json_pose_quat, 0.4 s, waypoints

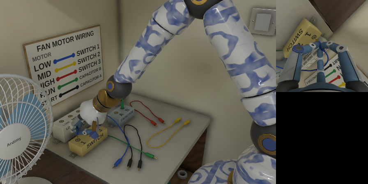R 636 61 95, 65 13 -75, 71 23 66, 10, tips 0 -17 146, 11 -1 143, -11 -1 143. Base. Camera 74 531 586, 49 -75 -45, -83 -55 0
{"arm": {"position": [0.636, 0.061, 0.095], "rotation": [0.236, 0.560, 0.748, 0.266], "gripper": 0.010, "thumb": [0.000, -0.017, 0.146], "index": [0.011, -0.001, 0.143], "middle": [-0.011, -0.001, 0.143]}, "base": [0.000, 0.000, 0.000]}

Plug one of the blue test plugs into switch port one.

{"arm": {"position": [0.635, 0.060, 0.087], "rotation": [0.242, 0.558, 0.747, 0.269], "gripper": 0.009, "thumb": [0.000, -0.016, 0.146], "index": [-0.010, -0.004, 0.131], "middle": [0.010, -0.004, 0.131]}}
